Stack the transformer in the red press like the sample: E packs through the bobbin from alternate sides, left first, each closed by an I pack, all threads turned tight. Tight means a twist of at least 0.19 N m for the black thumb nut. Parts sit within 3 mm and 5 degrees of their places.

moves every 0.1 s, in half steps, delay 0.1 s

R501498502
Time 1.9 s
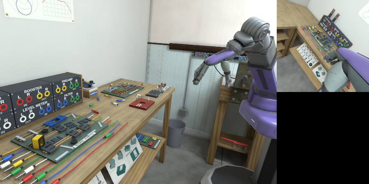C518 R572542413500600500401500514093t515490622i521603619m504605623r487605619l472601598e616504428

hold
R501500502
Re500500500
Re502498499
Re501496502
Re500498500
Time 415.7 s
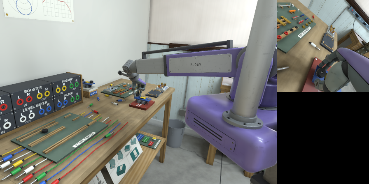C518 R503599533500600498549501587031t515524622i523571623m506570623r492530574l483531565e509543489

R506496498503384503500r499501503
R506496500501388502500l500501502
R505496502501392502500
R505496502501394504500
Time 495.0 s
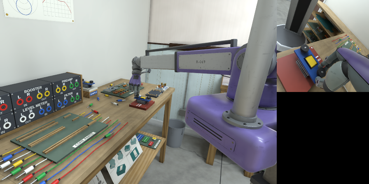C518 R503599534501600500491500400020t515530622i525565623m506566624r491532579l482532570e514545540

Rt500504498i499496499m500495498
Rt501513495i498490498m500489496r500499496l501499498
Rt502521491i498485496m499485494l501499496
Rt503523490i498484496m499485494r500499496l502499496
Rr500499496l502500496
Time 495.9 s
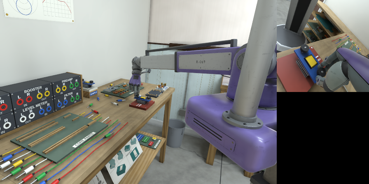C518 R503600534501600500491500400015t516533621i525563623m506563623r491530572l483531562e514545540

R504498499501520502500t502518493i497488497m500489496r500499496l500500497
R504498499500540500500t502521491i497486496m500488495r500499496
R504498499500568500500t502519493i497488497m500489496r500500496l500500498
R502498499500588500500t503516494i498489497m499490496r500500496
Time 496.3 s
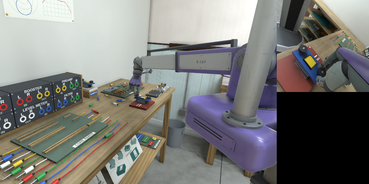C518 R503600534500600500479500402016t514532621i524563623m506564623r492529568l483530558e517545540

R502498499501598502500t504517494m499489496r500500496
R504498499501602502500t504516494m499490496
R504498499501602502500t504516494
R504498499501602502500
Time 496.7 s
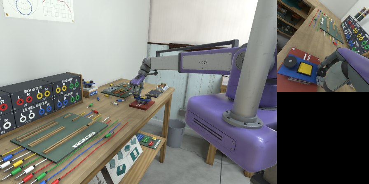C518 R503600534501600500425500434016t514532622i525563623m506563623r492528565l483531556e532545532

R502498499501602502500t505517493i497489497
R501498497500602500500
R501498497502602499500t505520492i497487497m500489496
R501498497502602499500
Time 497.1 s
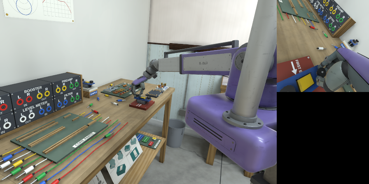C518 R503600533500600499400500497016t514532621i525563623m505563623r492528565l483531556e541544516

R503498497503602501500t505523491i497486496m500488495
R504498499502602499500t506524490
R501498497502602499500i497486496
R501498497502602499500t506523490
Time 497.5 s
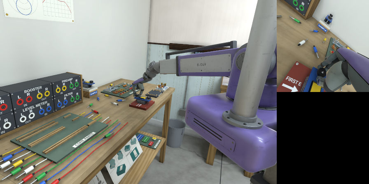C518 R503600533500600499422501562015t514533621i525563623m505563623r492528565l483531556e539544498

R501498497502600499500
R499498498501602497500
R500498500501604497500
R500498500501604497500
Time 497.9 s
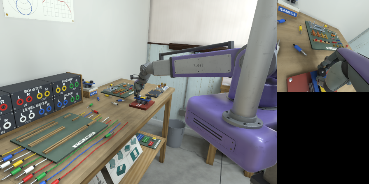C518 R503600533499600499478501598015t514533621i525563623m505563623r492528565l483531556e527544487

R502498499499604498500
R502498499499604498500t507523490i496485495
R502498499499602498500
R502498499499600496500
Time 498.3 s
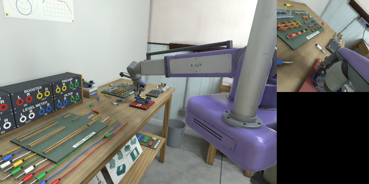C518 R503600533499600500546500589015t513533621i525563623m505563623r492528565l483531556e510544488

R500498500497584497500
R500498500497564499500
R504498499499536498500t510523490m500486494
hold
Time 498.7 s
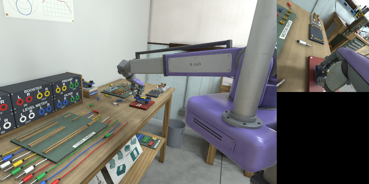C518 R502600534500600500587500549015t510533621i525562623m506564623r492528565l483531556e497544498

Rt514523490i496485496
hold
hold
hold
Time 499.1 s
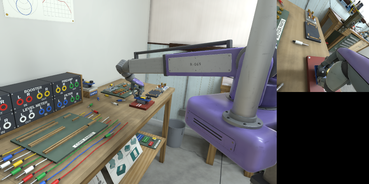C518 R503600533501600500590499544016t511533621i524563623m506564623r492528565l483531556e496545499

R502498499499512503500
R502498499499526503500t514524489
R502498499500542500500
R500498500500550500500
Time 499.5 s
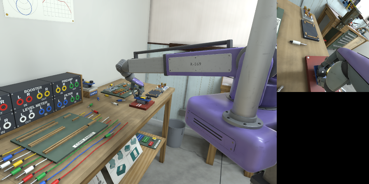C518 R503600533500600500594500535016t511532621i524563623m506564623r492528565l483531556e496545501

R500498500500546500500t516524489
R500498500498536501500
R500498500500522500500
hold
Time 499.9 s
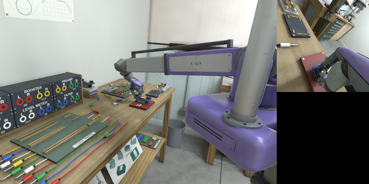C518 R503600533500600500600500508015t509533621i524563623m506563623r492528565l483531556e492545508

hold
hold
Rt510513496i498491498m500494498r500500499
Rt500501500i500501500m500501500r500500499l499500500
Rt500499500r499500500l499500500
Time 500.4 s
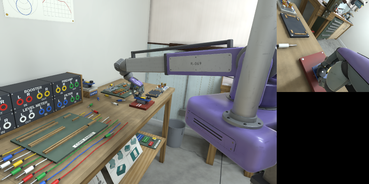C518 R503600533500600500600500506015t508533621i525563623m506563623r492528565l483531556e492545509

Rr499500500l501500500
Rt502499500i499500500m500501500r501500500l501500500
Rt501499500i499501500r501500500
Rt502494500i499504500m500505500l500500501
Rt504493501i499506500m500508500r499501506l500499505
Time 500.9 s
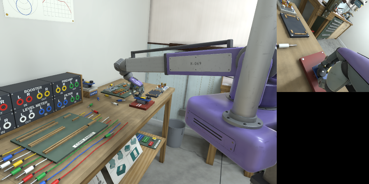C518 R502600533500600500600500506019t508531621i524566623m506565623r492528565l483531555e491545509

Rt505495501i499505499m501509500l500500508
Ri500501500m501510501l500500508
Rt503500500m501510501r500501503l499502508
R506496500m501511502r500501503
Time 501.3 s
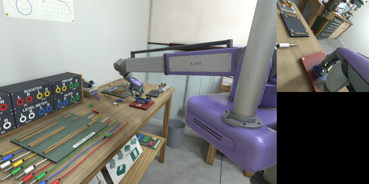C518 R502600533500600500600500506029t513525622i523572623m506567621r491529571l483530562e491545509

Ri500499500r500501503l500501505
Rm500512502r500501503l501501504
Rm500513503r500501503l500501502
R506492500m500514503l500501502
R506476500
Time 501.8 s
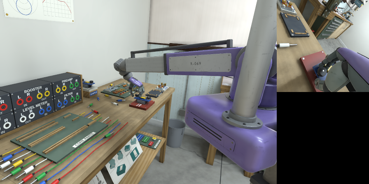C518 R502600533500600500600500506029t515525622i524570623m506568621r491531577l482532569e491545509

R508460499500496500500m501515503
R515462495500476500500
R522472490500452500500m500495500
R529486485500428500500m499489499
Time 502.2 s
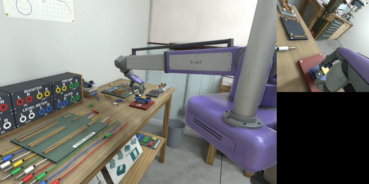C518 R503595533500600500599500511036t515525622i524570623m507582624r491532578l482532570e493540508

R534492483500414500500m499490499
R538498482500406500500
R538498482502406499500m500498499
R539498484503406501500
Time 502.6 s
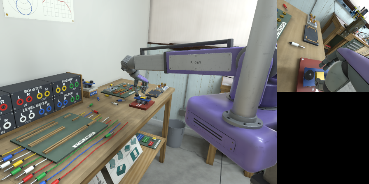C518 R509593530500600499580501561030t515525622i524570623m506571623r491532578l482532570e506538492

R539496484501404502500
R539498484501404502500
R538498482501406502500
R536500483503412501500
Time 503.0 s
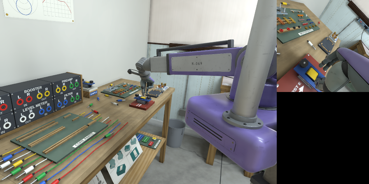C518 R516593527500600499527501596030t515525622i524570623m506570623r491532578l482532570e527538480

R533500486501420502500
R524510491501442502500
R516520496501462502500
R508530497501482502500
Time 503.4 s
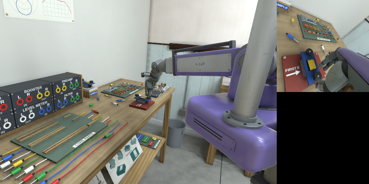C518 R522594524501600500474500597030t515525622i524570623m506570623r491532578l482532570e545538477

R504530499t500501500i500496500m500499500
R502518499t500504500i500493499m500496500
R502508499i500493499
Rt500504500i500494499m500496500
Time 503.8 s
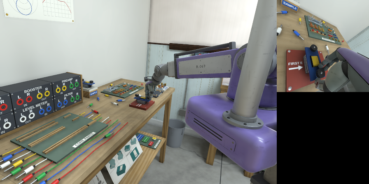C518 R522599524500600500466499594027t515526622i524568623m506569623r491532578l482532570e548542478

Rt500504500i500495500m500496500
Rt500504500m500496500
Rt500499500i500494499m500496500
Rt501505498i499496499m500498499
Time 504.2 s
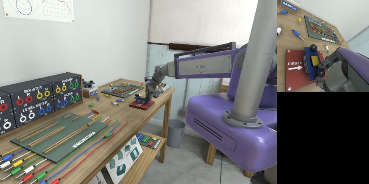C518 R522599524499600501466499594020t515530622i524565623m506565623r491532578l482532570e548542477

Rt502515495i498492498m500494497r500499496l501500498
Rt503524490i497488497m500490495l502499496
Rt503524490i498487496m500489495r500499496
Rr500499496l502499496
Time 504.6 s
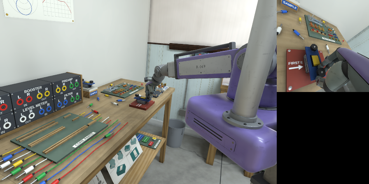C518 R522599524500600500466500594017t515532621i524564623m506563622r492531576l482532568e548543478

Rr500499496l501499496
Ri497487497r500499496l501499496
Rr500499496l501500496
Rr500499496l501500497
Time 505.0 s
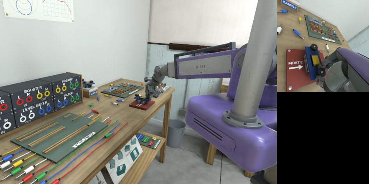C518 R522599524500600500466500594016t515532621i524564623m506563622r492530571l483530562e548543478

R502498499500504500500r500499496l500500497
R502498499500512500500r500499496
R500498500500522500500
R500498500500534500500r500500496l500501499
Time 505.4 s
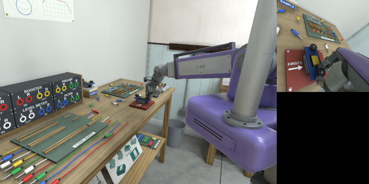C518 R522599524500600500471500596016t514532621i524564623m506563622r492528567l483530558e547543477

R502500499500540500500
R502500499500542500500
R502498499500538500500
R502498499499532498500t509522491m499488495r500501498
